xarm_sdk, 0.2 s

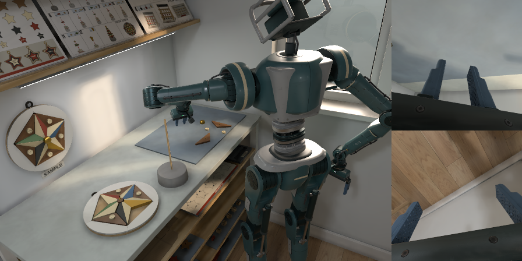R 39 -333 635, 0 2 -100, 95 33 1, 110. L 508 339 949, 53 3 -85, -6 100 0, 34. Base. Camera -932 663 1700, 84 -24 -48, -31 -95 -8
right.set_servo_cartesian([38.6, -333.4, 635.1, 179.5, -0.9, 109.0])
right.set_gripper_position(850)
left.set_servo_cartesian([508.3, 338.6, 948.8, -179.8, 31.8, -176.7])
left.set_gripper_position(260)
base.move(0.0, 0.0, 0.0)

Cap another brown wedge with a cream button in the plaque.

right.set_servo_cartesian([38.6, -333.5, 635.1, 179.5, -0.9, 109.0])
left.set_servo_cartesian([507.8, 276.6, 945.7, -179.5, 31.8, -192.7])
